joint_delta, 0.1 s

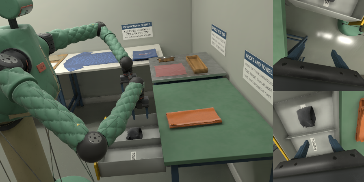R joints 57 34 -74 112 63 -96 -19, 653 -46 887, -1 0 -100, 100 3 -1, 66. L joints 89 61 -113 126 74 -71 -22, 588 280 910, 0 0 -100, -100 -1 0, 90. Torso joints 766. Base. Camera 708 -1234 1617, -5 90 -43, 99 0 -11

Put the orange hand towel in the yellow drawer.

R524475510432512503458500 L523557488496516499435500 T498 B500500500
